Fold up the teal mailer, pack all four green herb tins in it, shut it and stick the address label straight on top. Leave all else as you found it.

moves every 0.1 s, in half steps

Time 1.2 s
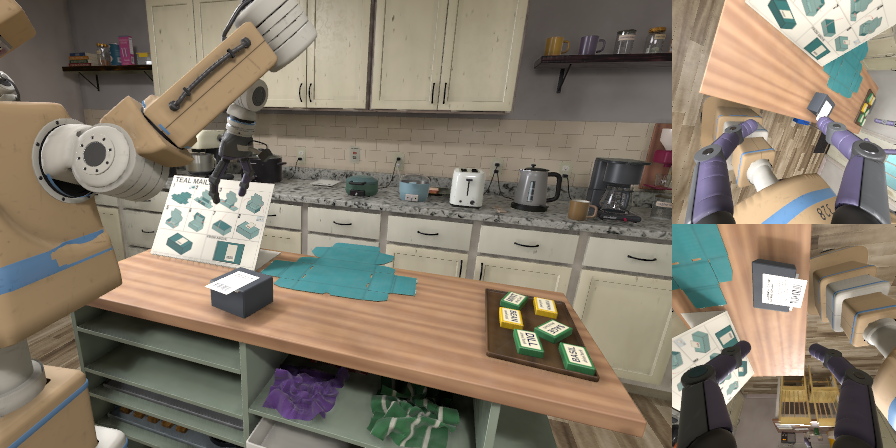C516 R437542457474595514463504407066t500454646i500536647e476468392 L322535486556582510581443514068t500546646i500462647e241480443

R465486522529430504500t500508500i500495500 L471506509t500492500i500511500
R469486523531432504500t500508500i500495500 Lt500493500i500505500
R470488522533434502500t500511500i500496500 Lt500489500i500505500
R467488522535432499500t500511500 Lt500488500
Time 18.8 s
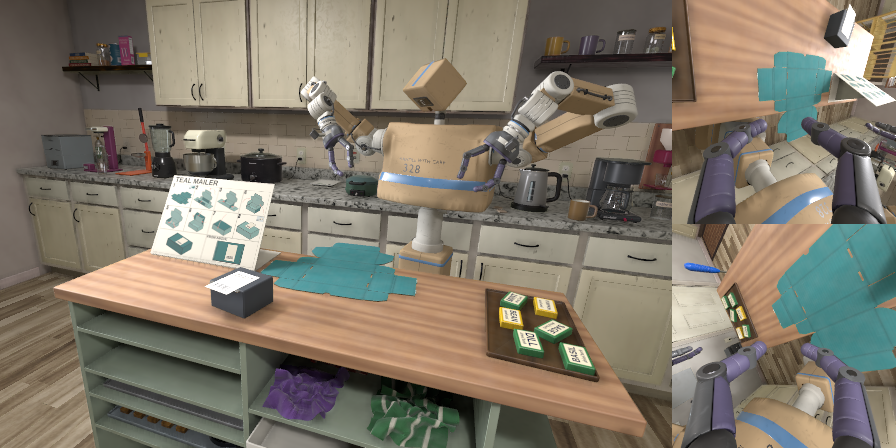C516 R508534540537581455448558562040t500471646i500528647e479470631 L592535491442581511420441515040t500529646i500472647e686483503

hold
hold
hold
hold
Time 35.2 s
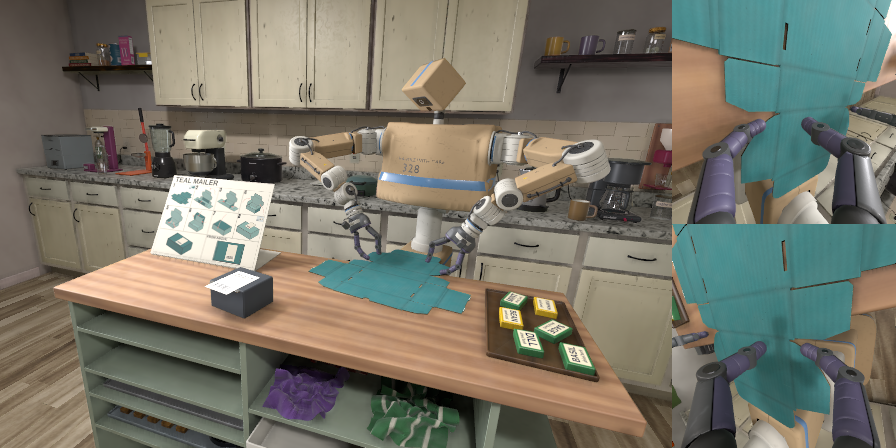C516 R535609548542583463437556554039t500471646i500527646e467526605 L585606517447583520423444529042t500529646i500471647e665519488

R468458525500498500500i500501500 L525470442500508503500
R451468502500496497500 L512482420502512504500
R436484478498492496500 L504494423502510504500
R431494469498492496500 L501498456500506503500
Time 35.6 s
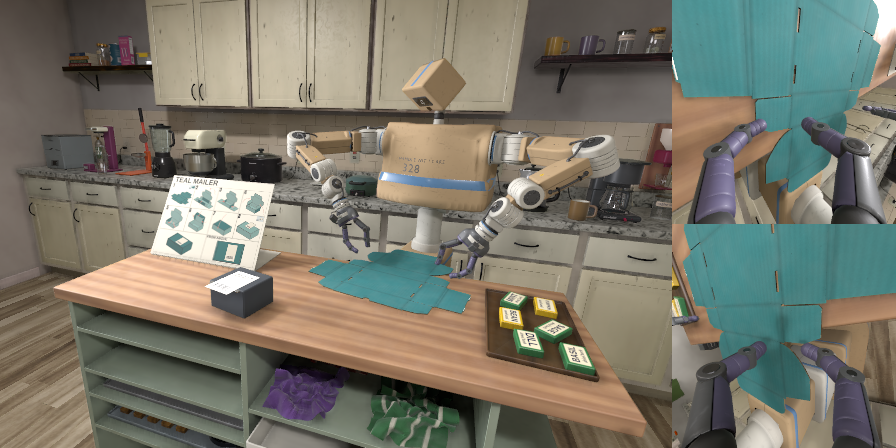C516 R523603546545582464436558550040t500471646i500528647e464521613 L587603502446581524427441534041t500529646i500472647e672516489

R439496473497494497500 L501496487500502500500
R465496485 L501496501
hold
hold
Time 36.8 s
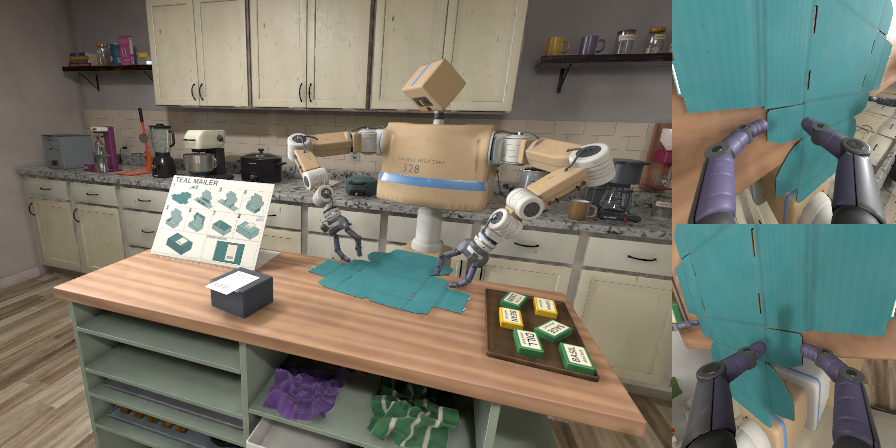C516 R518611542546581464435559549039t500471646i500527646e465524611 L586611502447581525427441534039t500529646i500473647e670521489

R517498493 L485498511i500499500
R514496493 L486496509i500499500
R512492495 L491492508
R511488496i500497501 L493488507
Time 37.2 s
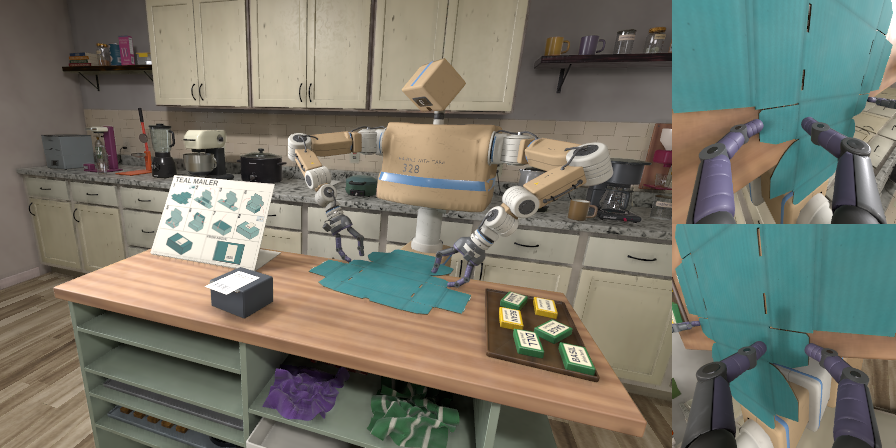C516 R520609541546582464435558549046t500471646i500533647e465524609 L585610502448582524426442534046t500529646i500467647e668521488

R511484496503500503500 L492482509498502496500i500505500
R514478496508500509500i500492500 L488476511495502490500i500508500
R518472492509500514500i500490499 L482472511492500485500i500510500
R523470489512500516500i500487498 L480472514492500482500i500513499
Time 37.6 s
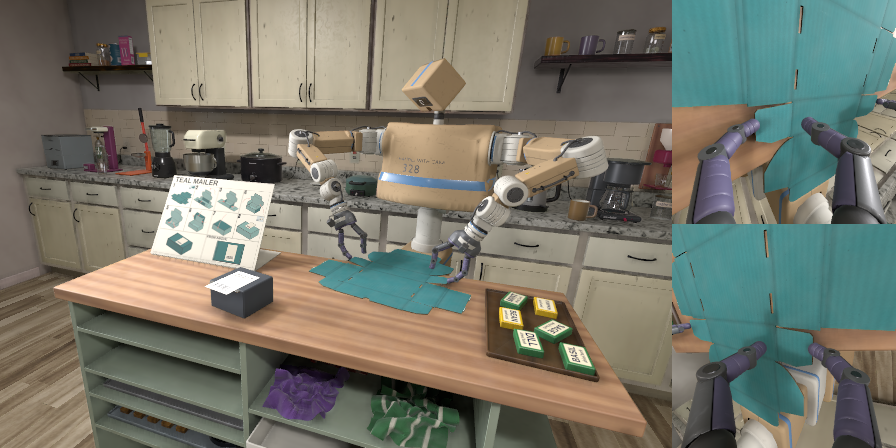C516 R521606540538587470430549553050t500471646i500537648e467520604 L583606503456587521421451537050t500529646i500462648e663516487

R528470487515500519500i500485498 L477472517492500479500i500515498
R529474485515500519500i500482497 L473474519489500479500i500518497
R530476484514500518500i500480497 L472476520489500479500i500520496
R530482484511500515500i500478496 L472480520492500482500i500523496
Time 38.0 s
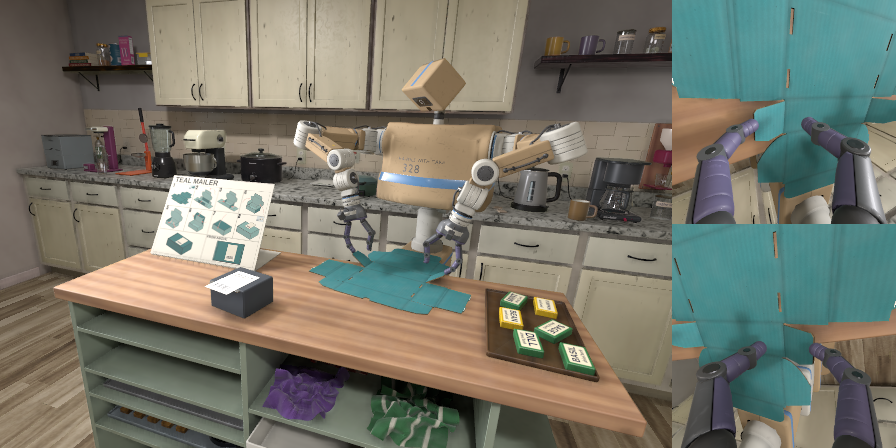C516 R525601538524595481424531558050t500471646i500538648e475511590 L579601506472595513414469540050t500529646i500462648e648508488

R523490489506500508500i500476496 L480488514495500490500i500524495
R512496495i500475495 L489496509i500525495
R496504504495500493500i500475495 L507504498503500508500i500524495
R482506514489500488500i500477495 L519508490508500515500i500521496
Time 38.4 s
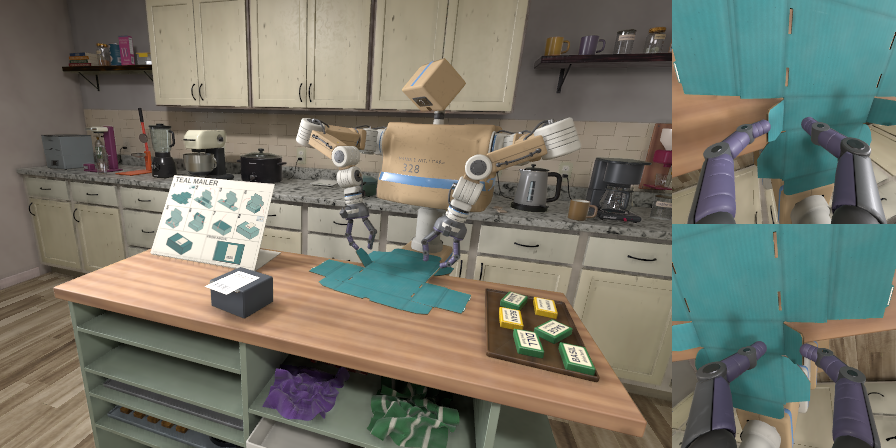C516 R525600539523596482424529558035t500471646i500523644e477509587 L580600506473596512413471541032t500529646i500480643e644505489

R474504517485500481500i500483497 L529504483510500522500i500513498
R469502520483500477500i500492499 L533500481512500526500i500505501
R465514525483500477500i500506502 L538514481512500526500i500493504
R469530526483500480500i500515504 L539530483511500523500i500486504
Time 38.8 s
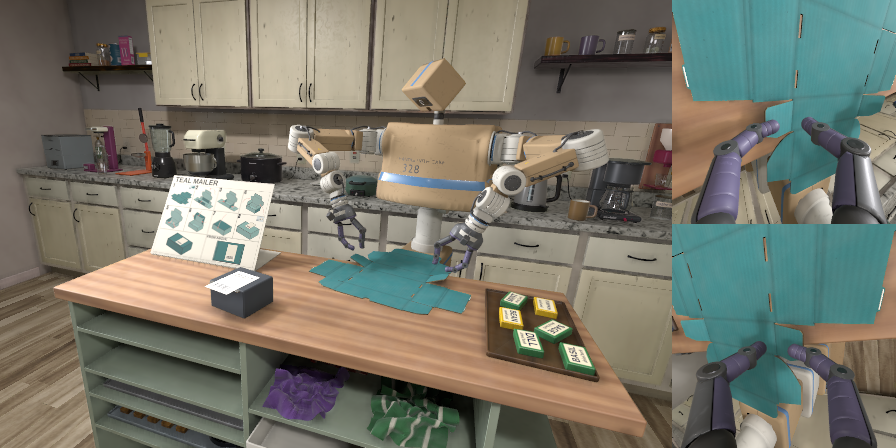C516 R518603542537588472430547553027t500471646i500514643e467515603 L586603501457588520420453537027t500529646i500485645e663512488

R480524517488500487500i500515504 L525524490508500515500i500486503
Ri500511502 L508506497i500490502
Li500494501
Li500497500
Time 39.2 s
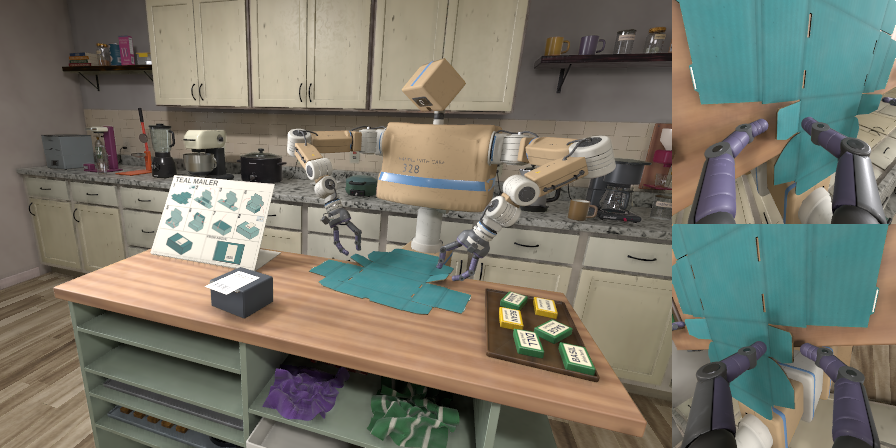C516 R517605543541586468432552551040t500471646i500527646e465519610 L588605500453586522422448536040t500529646i500473647e669516488

R500498503
hold
hold
hold
R500480506494500492500
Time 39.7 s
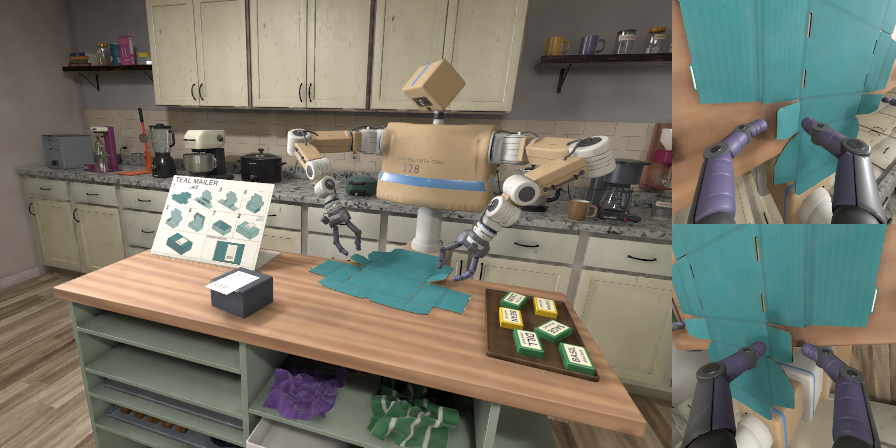C516 R516605544541586468432552552040t500471646i500528646e465519610 L588605500453586522422448536041t500529646i500472647e669516488

R507466507489500485500
R535474488e502494491
R563490462
R579496447
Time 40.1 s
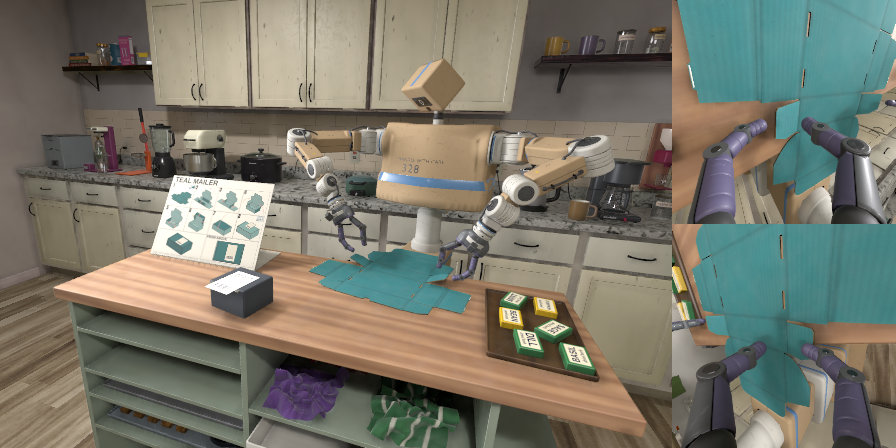C516 R523600540546581465435558549040t500471646i500528646e466519608 L588605501454586522422449536041t500529646i500472647e669516488

R579500447
R575500451499500499500
R571506456
R551530470
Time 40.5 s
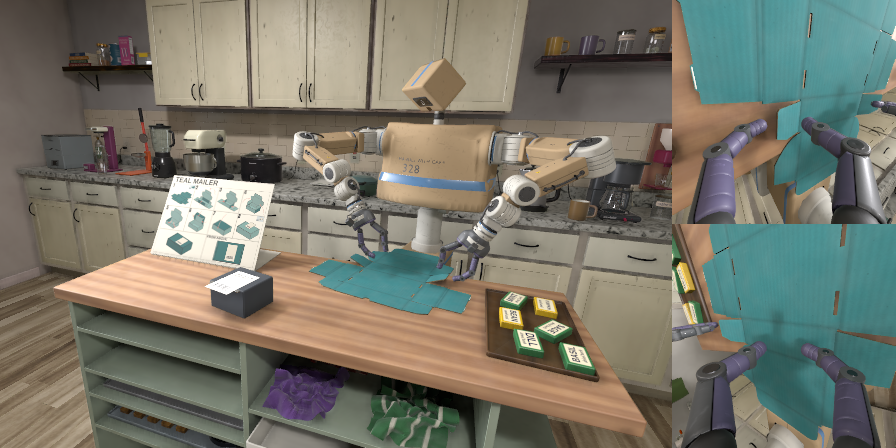C516 R540601529547581465435559549040t500471646i500528646e473522592 L588605500453586522422448536041t500529646i500472647e669516488

R527554484 L500502503500500503500
R508548497 L502518507503500508500
R500530503 L501530511507500514500
R500514503 L484524521505500512500e493524499
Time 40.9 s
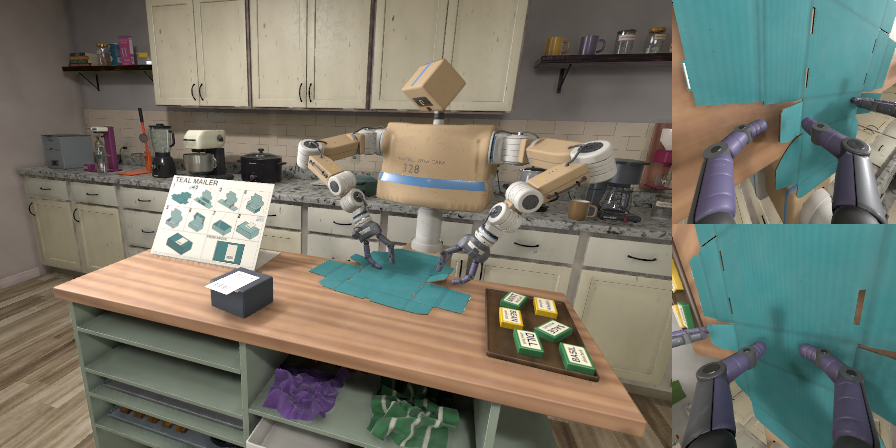C516 R543611526547581465435559549036t500471646i500524645e477528588 L588609501449582525425443535041t500529646i500472647e671520489

Ri500505502 L466508526e470510495
Ri500507503 L459498525
Ri500509504 L463490524
Ri500511504 L469476520
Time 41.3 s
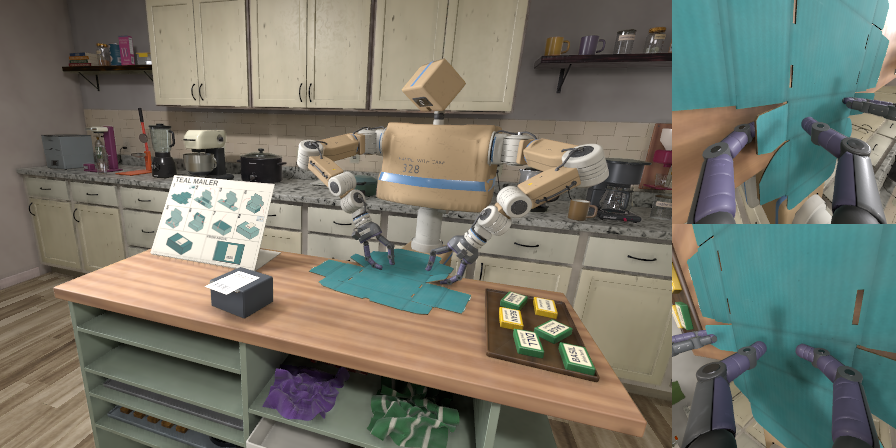C516 R543611526547581465435559549034t500471646i500521644e477529588 L580609506447581525427441535041t500529646i500472647e665521488

Ri500513504 L473462519
Ri500514504 L470462522i500501500
Ri500515504 L463468524
R500506503i500516504 L458482527i500504500
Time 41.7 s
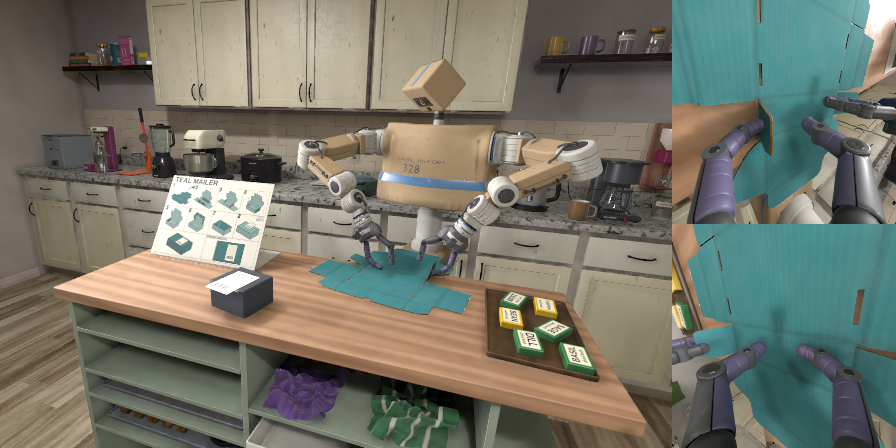C516 R544611526546581464435558549035t500471646i500522645e477528588 L573603511447581525427441535043t500529646i500469647e659518487

Ri500517504 L459496528i500504499
Ri500518504 L465510525i500505499
Ri500519504 L469520520
Ri500520504 L475524516
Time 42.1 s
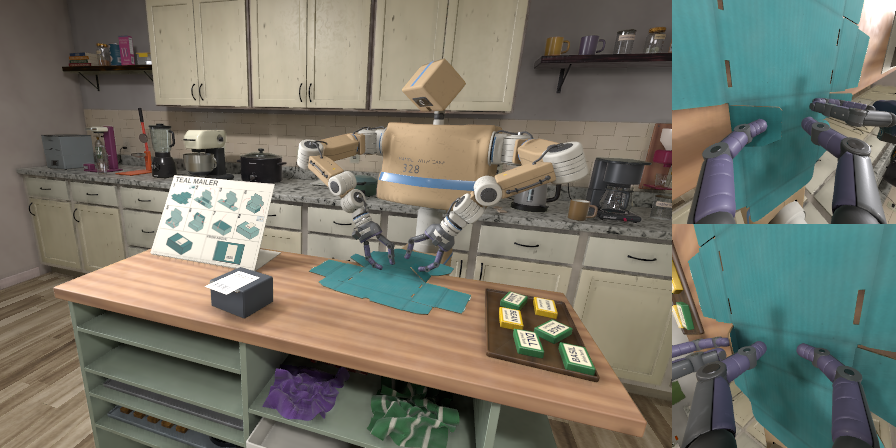C516 R544611526547581464435559549035t500471646i500523645e477528588 L565605516447581525427441535040t500529646i500473646e650521487

Ri500521504 L484528512i500502500
Ri500522504 L492524506
R499502504i500523504 L497520503
R495470506i500524503 L501512501i500498501
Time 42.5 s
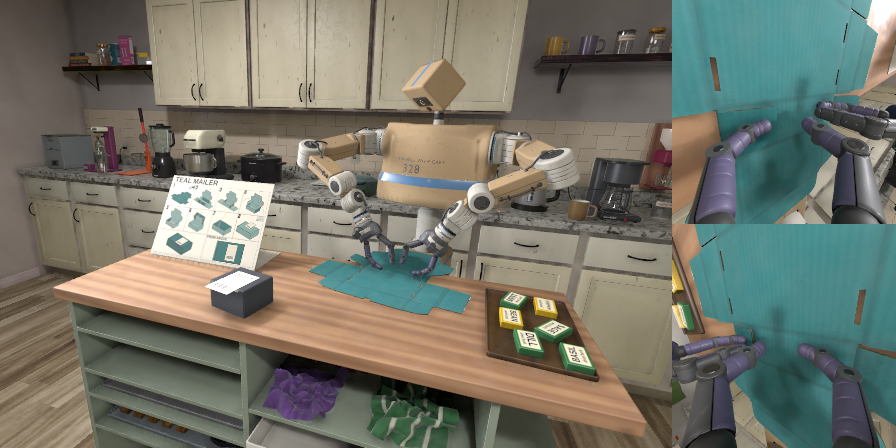C516 R544610526547581464435559549037t500471646i500525647e477528588 L563610517447581525427441535034t500529646i500479644e647525488

R487438512e484452512 L500508503i500494503
R461442529i500512500e470454537 Li500491503
R436468548i500490498 Li500488504
R423486557i500484498 Li500486504
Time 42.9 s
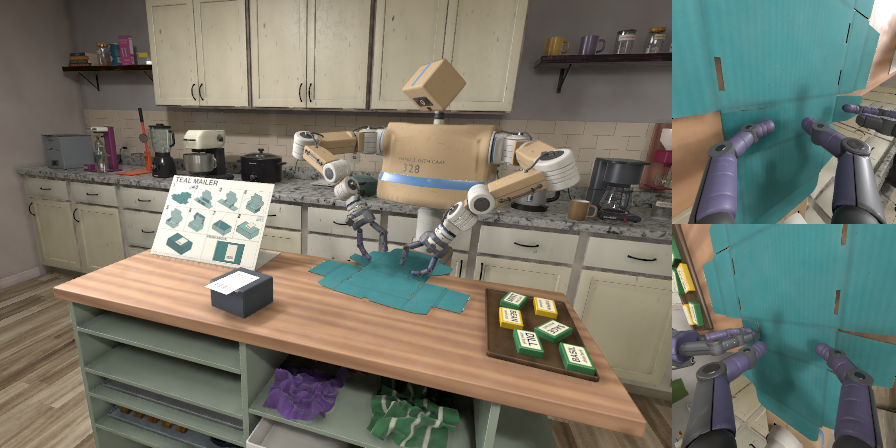C516 R536601532546581464435559549056t500471646i500543649e471520596 L563610517447581525427441535031t500529646i500481644e647525488

R420496557i500485498 Li500484504
R421498556 Li500482505
R428504551 Li500481505
R457534531 Li500480505
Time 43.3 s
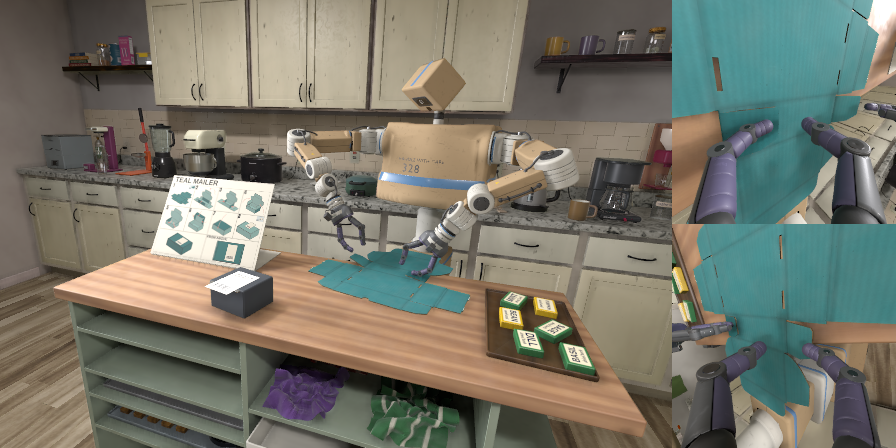C516 R519601543547581464436559549041t500471646i500529647e464519614 L562610517447581525427441535033t500529646i500479645e647525488

R493562507i500499500 Li500479504
R525546487 Li500478504
R541514478 Li500477504
R544498477e513500458 Li500475504
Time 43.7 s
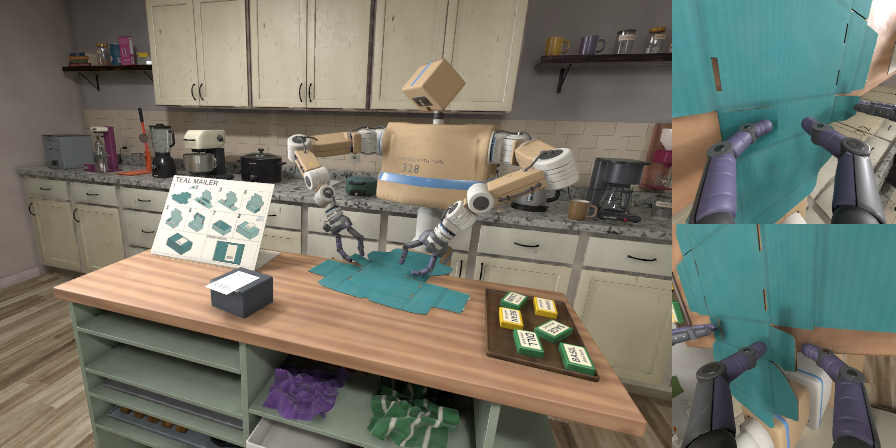C516 R521610542547581464436559549041t500471646i500528647e465525610 L562609517447581525427441535034t500529646i500478645e647524488

R540490479 Li500474504
R533474481 Li500473504
R530462484 Li500472504
R534462482 Li500470504
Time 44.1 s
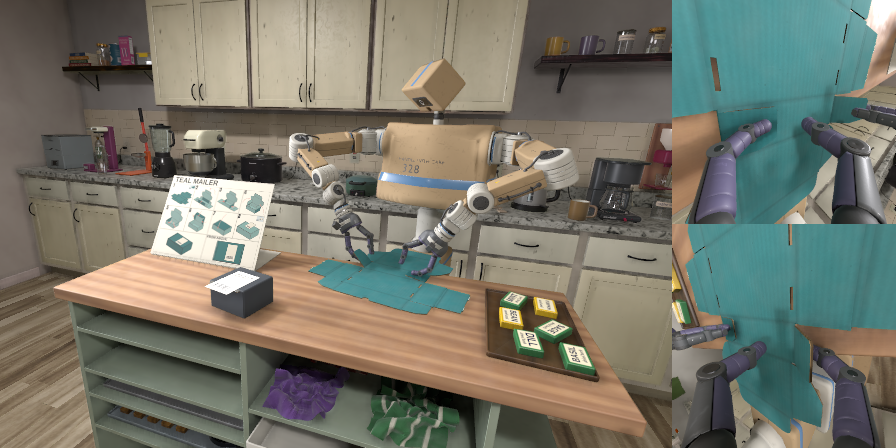C516 R529606538547581464436559549042t500471646i500530647e467523603 L562609517447581525427441535035t500529646i500478645e647524488

R538470478 Li500470503
R542484476i500496499 Li500469503
R544496475 Li500468503
R541510478i500495499 Li500467503
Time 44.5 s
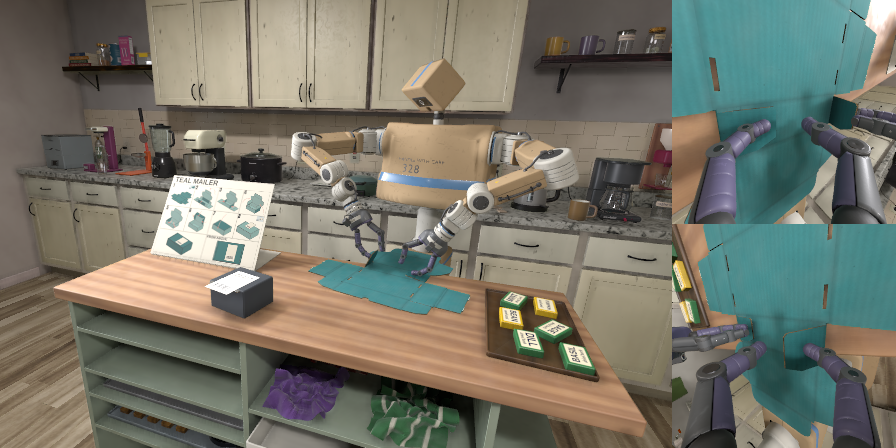C516 R537602533547581465435559549042t500471646i500530647e471522595 L562609517446581525427441535036t500529646i500477646e647524488

R536520481 Li500466502
R526524486i500496499 Li500465502
R518524492 Li500464502
R511516496i500499500 Li500464502
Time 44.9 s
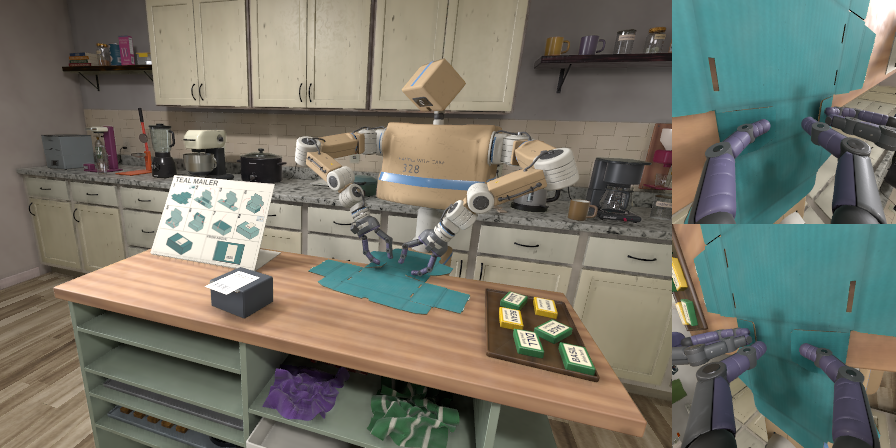C516 R543607529547581465435559549038t500471646i500525646e475526590 L562609517446581525427441535037t500529646i500476646e647524488

Li500463502
Ri500502501 Li500462501
hold
Ri500503501 Li500461501
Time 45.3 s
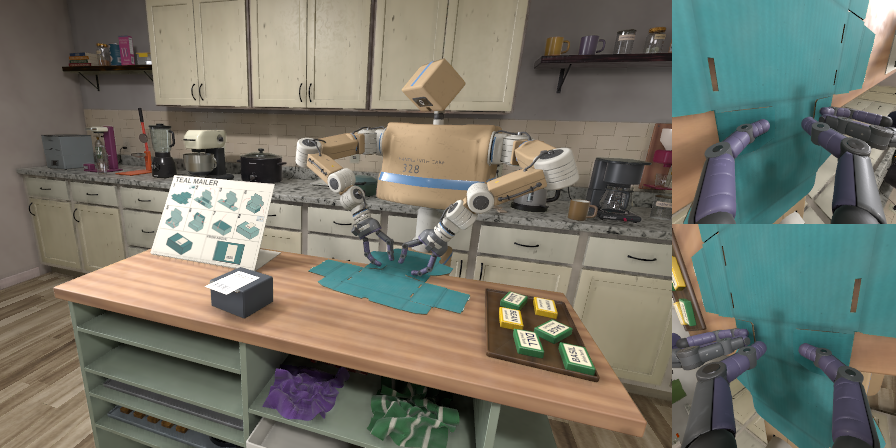C516 R543608529547581464435559549038t500471646i500525646e475527590 L562609517446581525427441535037t500529646i500475646e647524488

hold
Ri500503501
Ri500504501 Li500461501
Li500460500
Ri500504501
R499496501i500505501 L510510498
R489478504 L518486492i500460500
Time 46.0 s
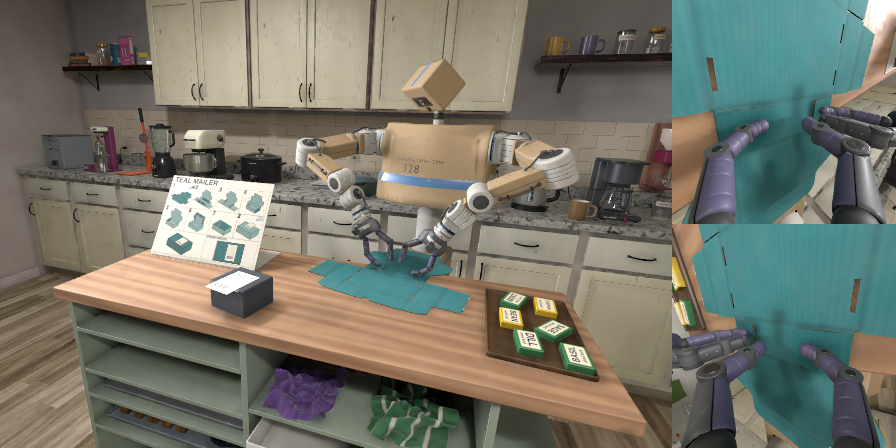C516 R543608529547581464436559549039t500471646i500527647e475527590 L562608517446580525427441535039t500529646i500473646e647524488

R479460508 L529460483
R470456519 L538452478
R459462528 L545458476i500495499e548464497
R454472531i500499499 L549470474i500525501
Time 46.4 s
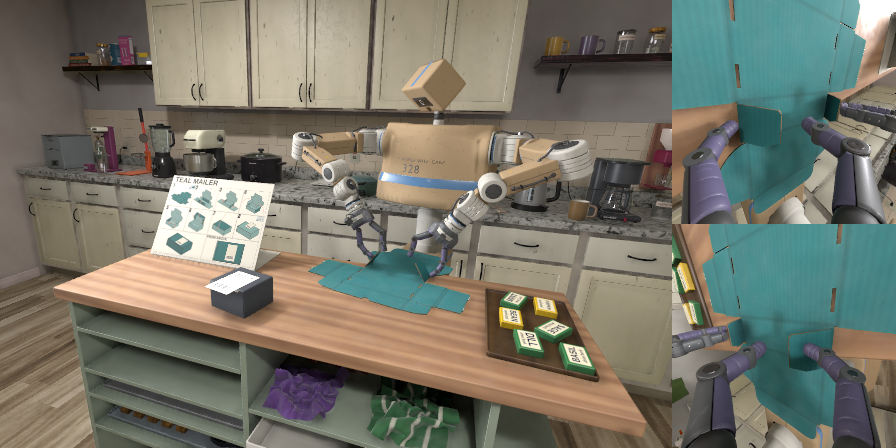C516 R536600532547581464436559549043t500471646i500530647e470521597 L569600512447581525427441534075t500529646i500437646e655517487

R452482533i500498499 L551482473i500533501
R457488531e483484538 L548486473i500528500
R455488524 L542486470i500515499
R439488505i500499500 L535490448
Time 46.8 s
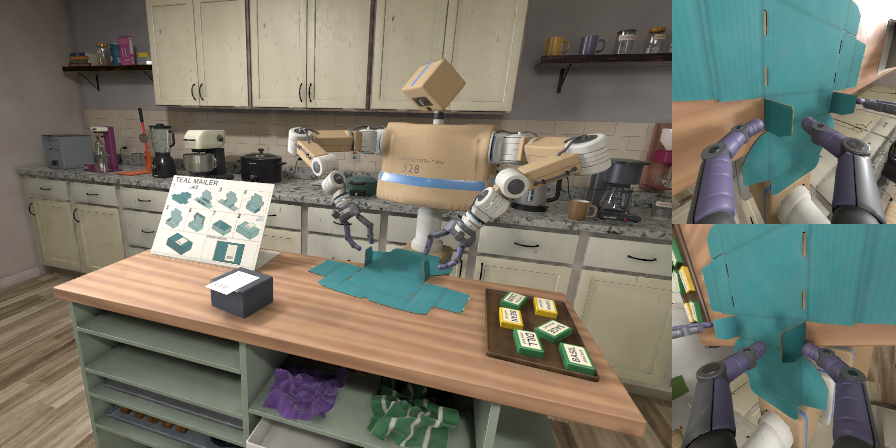C516 R525597538547581464436559549041t500471646i500529646e466517607 L579597506446581525427441535043t500529646i500469647e667514488

R424496486500502500500 L522496426
R427502462500504500500 L501504418500496500500
R438508443501506501500 L479510418500492500500
R446512431501508501500 L464512420500492500500
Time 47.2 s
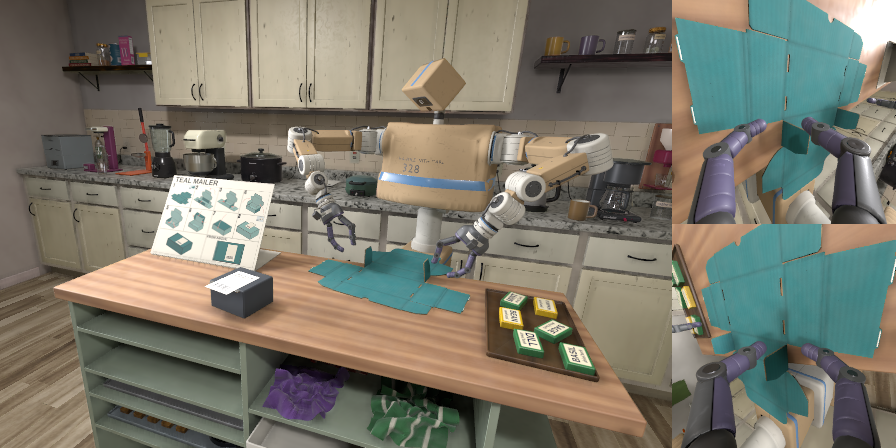C516 R510598531546581463437559550041t500471646i500528646e466517606 L580598489446581524426441532041t500529646i500471647e666515488

R452514428499510501500 L457512425499490499500
R457514428499510501500 L456512429499490499500
R456512426499510501500 L454512428499490501500
R456512426499510501500 L456514426499490501500
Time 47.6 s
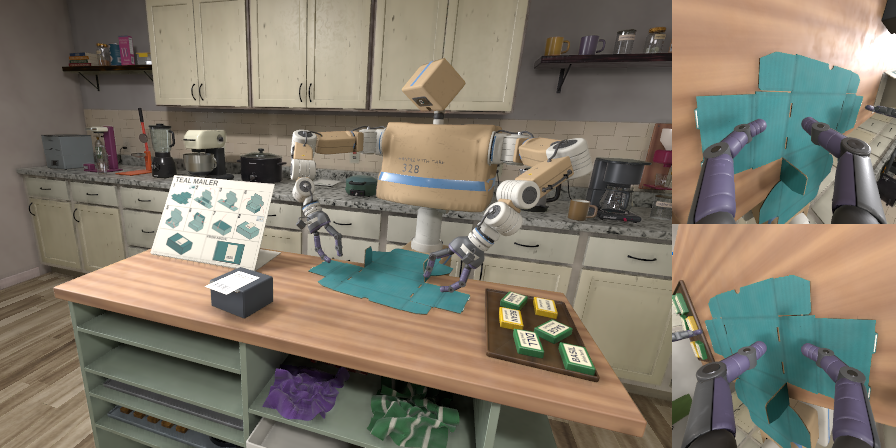C516 R499601514544581460440559555041t500471646i500528646e472520594 L570601471445581521424441527041t500529646i500471647e652518487

R459512432499510501500 L459514432497490500500
R476506458499508501500 L473506458
R493500486 L492500488
hold
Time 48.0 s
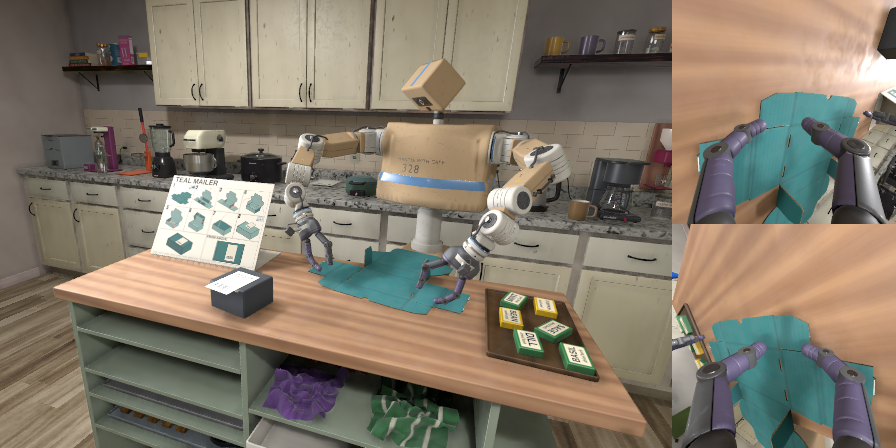C516 R493603504542581458443559557041t500471646i500528646e478523586 L564603461444581518423441524041t500529646i500471647e641522489

hold
L501498501500498500500
L501498501
R502500504 L502500504
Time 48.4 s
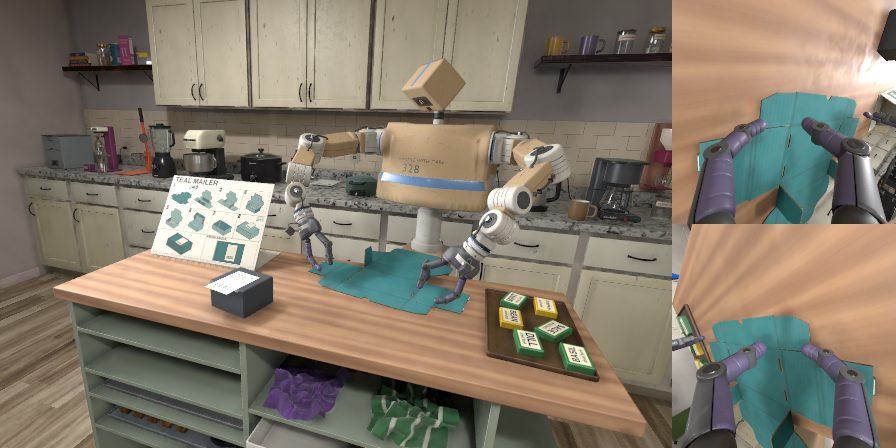C516 R493603504541581458443559557041t500471646i500528646e478523586 L564603461444581517423441524041t500529646i500471647e641522489

R502512504 L502512504
R499524504 L500524503
R499530504 L499530501
R501530501 L497528503
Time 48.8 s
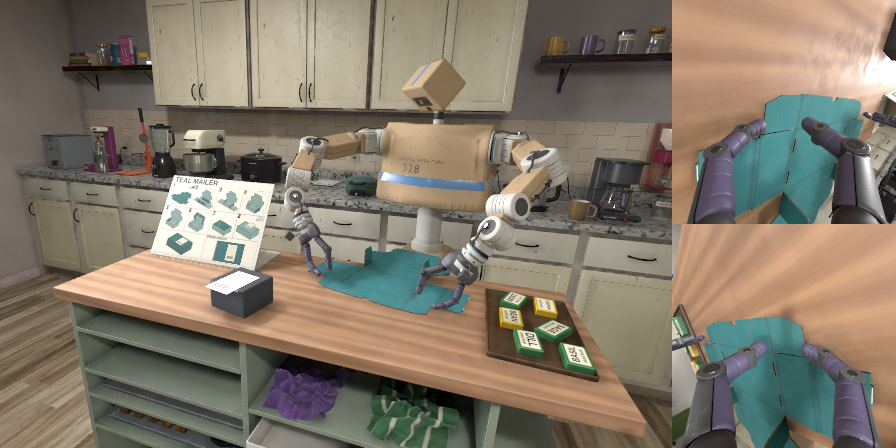C516 R493608504541581458443559557041t500471646i500528646e479526585 L563608461444581517423441524041t500529646i500471647e639525490

R510518498 L492518509
R517502496 L487504512
R518496495 L487498515
R515496495 L488496513
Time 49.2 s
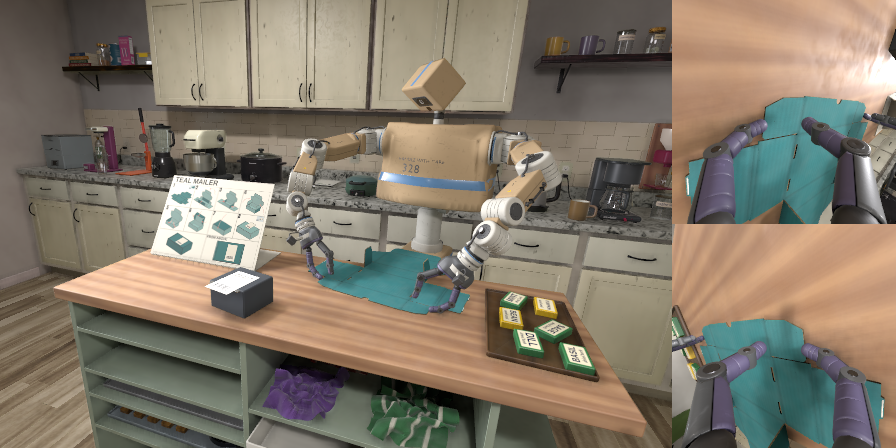C516 R494610503541581458443558558041t500471646i500529646e480527583 L561610462444581517422441524041t500529646i500471646e637527490

R514492496 L492492512
R513486498 L495488512500502500500
R513482498502500504500 L492482512497502497500i500504500
R515476498502500513500i500492500 L491476513491500495500i500507499
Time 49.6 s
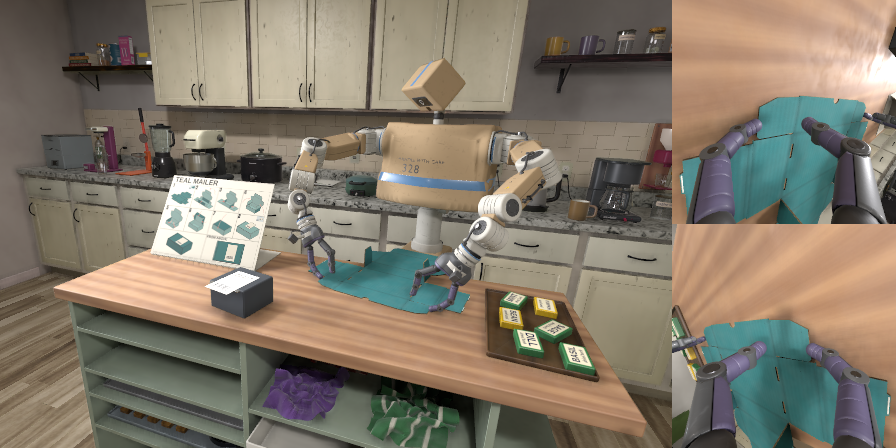C516 R495608502539583459442556558047t500471646i500534647e480525583 L560609463446582516422443525048t500529646i500465648e636525490

R521472494503500518500i500491500 L485472516485498490500i500510499
R525470493503500521500i500489499 L483468519482498487500i500512498
R529470491504502522500i500486498 L477470523481500486500i500514498
R532472488504502522500i500484498 L475474523482498484500i500517497
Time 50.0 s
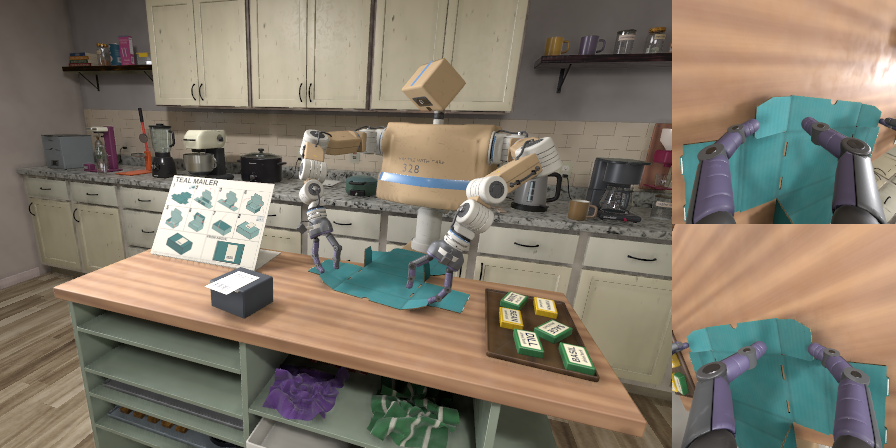C516 R498603501524589461434544561049t500471646i500537648e482518580 L558603465455589504416456531050t500529646i500462648e634517490

R533476487504502522500i500482497 L472476523484498485500i500519497
R532482485504502520500i500481497 L473482522484498488500i500521496
R525490490502502513500i500481497 L480490517490498494500i500522496
R511500496i500483497 L489498509i500523496
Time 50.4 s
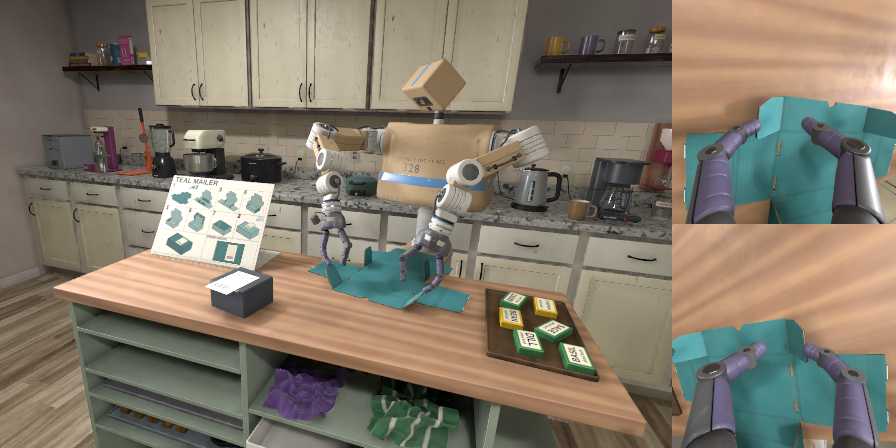C516 R503599499509593464429532563039t500471646i500526646e488513575 L554599467464593492411469534045t500529646i500467646e626511494

R492506506498498493500 L504506498506502505500i500520497
R477508514496498486500i500494500 L518508489511502512500i500516498
R467504519494498479500i500500502 L527504484515502516500
R466500523493496475500i500504503 L536500484521504519500i500502501
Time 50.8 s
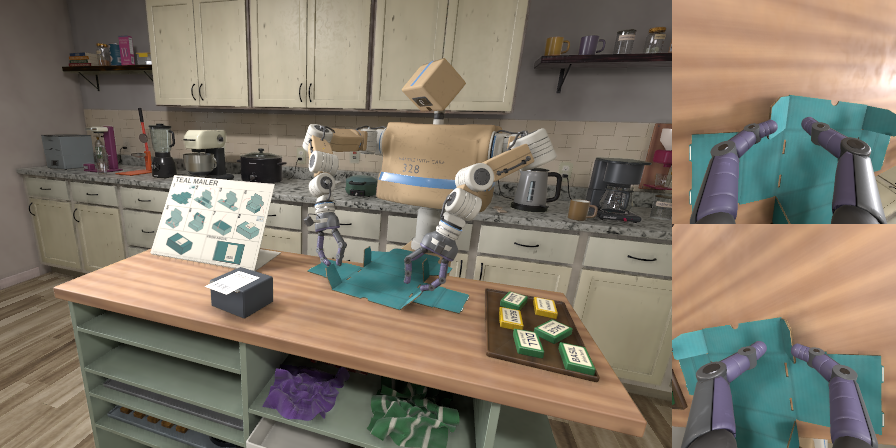C516 R498600501518591463432539562029t500471646i500516644e483515579 L557600465459591499414461532027t500529646i500486643e632513491

R466512526493496475500i500508502 L538512481521504519500i500492503
R468528525494498473500i500510501 L538530481519502517500i500487503
R478522516496500483500i500509501 L525522490512502511500i500488502
L510506498i500492501
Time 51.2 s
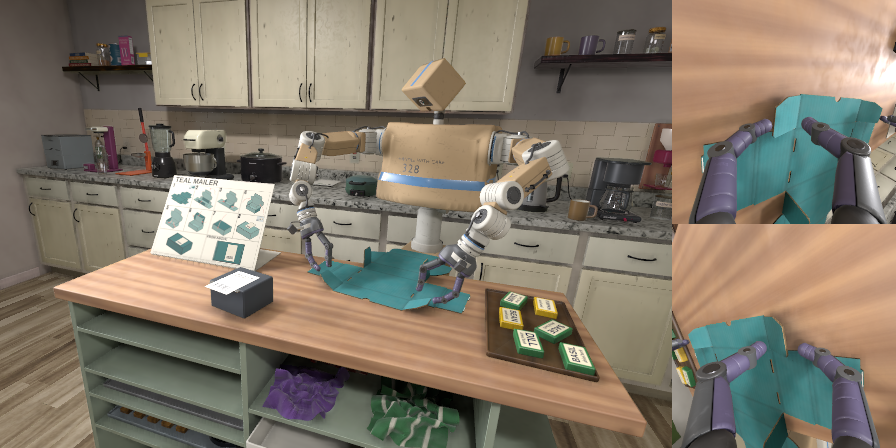C516 R492604505533585460438552559038t500471646i500525646e478521585 L564605461449585511419448528036t500529646i500476646e639520489

R502498504499500499500
hold
L503498503
hold
hold
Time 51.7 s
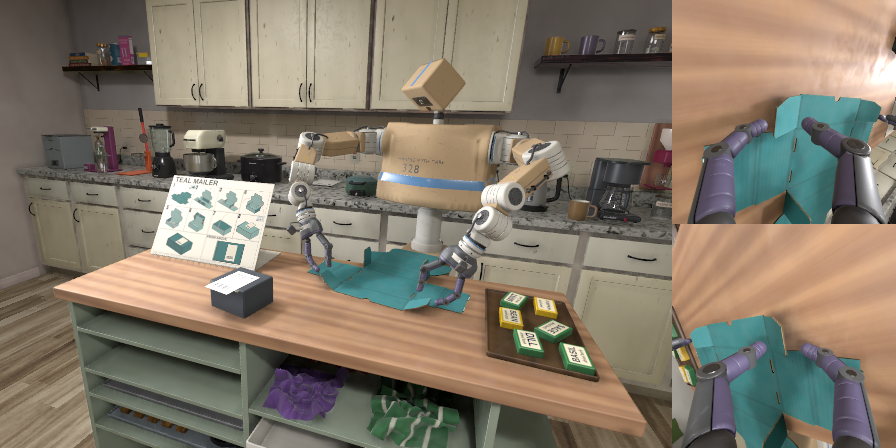C516 R492605505534585459438553559040t500471646i500528647e478521586 L564605461449585512419448528040t500529646i500473647e639520489

hold
L500496506
hold
L502496504
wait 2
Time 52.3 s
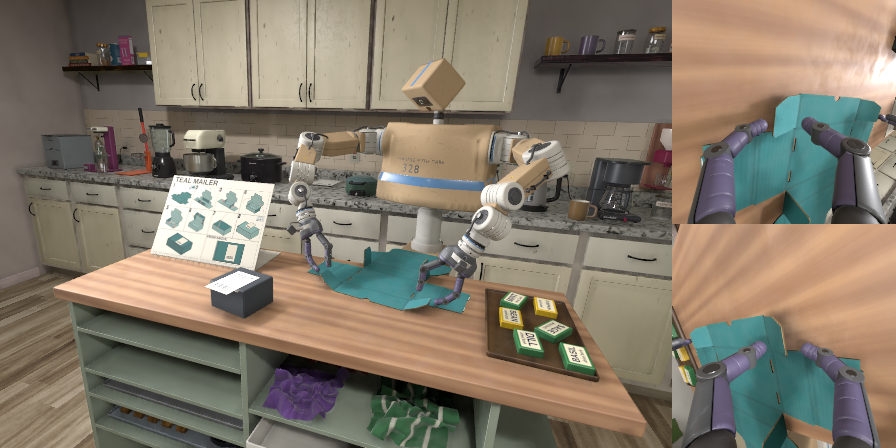C516 R492605505534585459438553559040t500471646i500528647e478521586 L564605461449585512419448528040t500529646i500473647e639520489

L507478501509496508500
L504460501515494513500
L474472520510498509500
L440488543
